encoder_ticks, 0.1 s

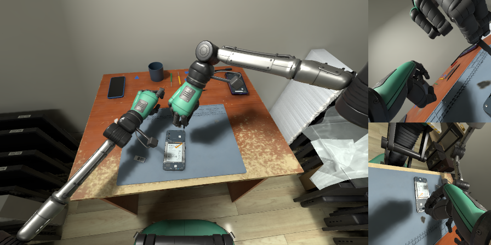R joints 91 25 -93 81 118 -77 -94, 462 -4 846, 11 4 -99, -79 61 -6, 0, tips 13 38 125, 21 48 122, 4 54 123, -9 33 67, -19 34 62. L joints 13 29 -27 104 -3 -8 23, 582 94 824, 73 -26 -63, -52 38 -76, 10, tips 17 -29 107, 18 -65 108, 6 -43 74, -10 -40 66, -21 -40 60. Torso joints 217. Base. Head 0 44. Camera 148 0 1258, 60 0 -80, 0 -100 0
3084,2335,990,2971,3391,1171,977,0,13,38,125,21,48,122,4,54,123,-9,33,67,-19,34,62,2198,2378,1746,3235,2009,1959,2308,10,17,-29,107,18,-65,108,6,-43,74,-10,-40,66,-21,-40,60,217,0,0,2048,2050,2548

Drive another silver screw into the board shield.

3084,2342,990,2979,3389,1181,994,0,11,46,122,20,47,122,5,49,120,-9,33,67,-18,34,63,2198,2378,1746,3236,2009,1959,2308,10,17,-28,107,18,-65,108,6,-43,74,-10,-40,65,-21,-40,60,217,0,0,2048,2050,2547
